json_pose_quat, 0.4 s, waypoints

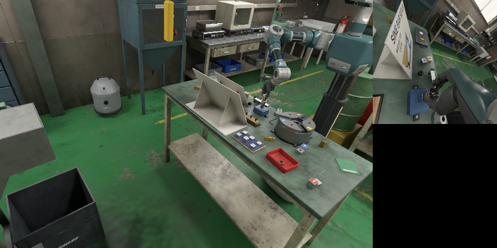R 470 -159 961, -1 0 -100, -47 -88 1, 23, tips 14 26 124, 25 62 126, 6 65 125, -10 43 56, -22 42 51. Base. Camera 1586 723 1618, -42 -70 -58, -88 47 6
{"arm": {"position": [0.470, -0.159, 0.961], "rotation": [0.003, 0.970, -0.244, -0.003], "gripper": 0.023, "thumb": [0.014, 0.026, 0.124], "index": [0.025, 0.062, 0.126], "middle": [0.006, 0.065, 0.125], "ring": [-0.010, 0.043, 0.056], "little": [-0.022, 0.042, 0.051]}, "base": [0.000, 0.000, 0.000]}

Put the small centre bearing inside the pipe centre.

{"arm": {"position": [0.469, -0.159, 0.956], "rotation": [0.003, 0.923, -0.385, -0.005], "gripper": 0.009, "thumb": [0.019, 0.054, 0.114], "index": [0.021, 0.047, 0.120], "middle": [0.006, 0.053, 0.120], "ring": [-0.010, 0.043, 0.055], "little": [-0.021, 0.042, 0.051]}}
